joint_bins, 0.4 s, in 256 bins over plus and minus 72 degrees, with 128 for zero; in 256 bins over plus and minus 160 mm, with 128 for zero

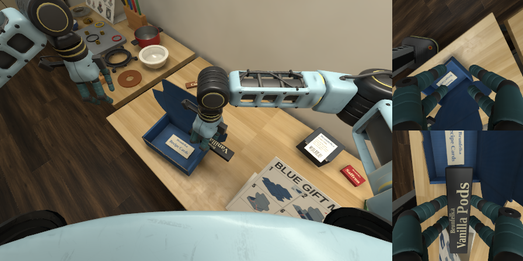R joints 78 28 -90 115 80 -89 126, 357 -35 215, -4 1 -100, 78 -63 -3, 27, tips 19 -20 130, 19 24 131, -19 23 131, -19 -20 130. L joints 69 58 -57 107 83 -107 -127, 460 272 316, 0 0 -100, 99 14 0, 32, tips 18 24 131, 19 -24 131, -19 -23 132, -19 24 132. Torso joints 831. Base. Head 0 60. Camera 120 1 694, 49 0 -87, -1 -100 0

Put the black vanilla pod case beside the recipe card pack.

120 99 123 86 122 136 115 29 128 128 128 128 128 128 128 128 128 128 128 128 128 128 128 128 128 128 128 73 128 128 128 128 128 128 128 128 128 128 128 128 128 128 128 128 128 128
